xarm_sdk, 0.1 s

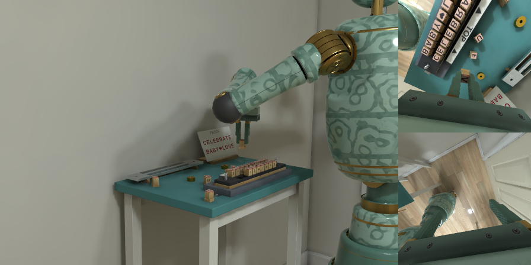R 339 -457 342, 0 0 -100, 0 -100 0, 110. L 424 208 119, 1 -1 -100, 85 53 1, 17. Base. Camera -804 1380 438, 77 -61 -17, -62 -78 1
right.set_servo_cartesian([339.0, -457.3, 342.2, 180.0, 0.0, 0.2])
right.set_gripper_position(850)
left.set_servo_cartesian([424.2, 207.8, 119.0, 179.6, 0.8, 121.8])
left.set_gripper_position(130)
base.move(0.0, 0.0, 0.0)

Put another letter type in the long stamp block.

right.set_servo_cartesian([338.8, -457.4, 342.3, 179.9, -0.1, 0.2])
left.set_servo_cartesian([378.4, 248.4, 117.9, 179.7, 0.2, 115.0])
left.set_gripper_position(0)
base.move(0.1, 0.0, 0.0)
